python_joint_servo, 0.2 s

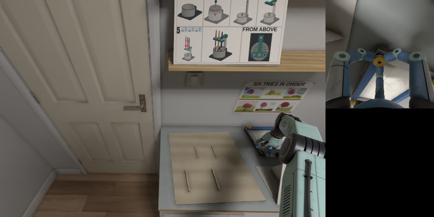R joints 35 72 40 3 63 -34, 556 -408 37, 0 -1 -100, 100 -5 0, 21, tips 0 -19 132, 16 9 131, -16 9 131. Torso joints 307. Base. Camera 56 210 771, 78 1 -63, 1 -100 0
arm.servo_j([0.616, 1.248, 0.707, 0.057, 1.101, -0.586])
arm.gripper.move(0.021)
arm.move_thumb(0.000, -0.019, 0.132)
arm.move_index(0.016, 0.009, 0.131)
arm.move_middle(-0.016, 0.009, 0.131)
torso.move(0.307)
base.move(0.000, 0.000, 0.000)

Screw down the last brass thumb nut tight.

arm.servo_j([0.615, 1.248, 0.705, 0.058, 1.107, -0.110])
arm.gripper.move(0.006)
arm.move_thumb(0.000, -0.012, 0.128)
arm.move_index(0.009, 0.004, 0.126)
arm.move_middle(-0.007, 0.004, 0.126)
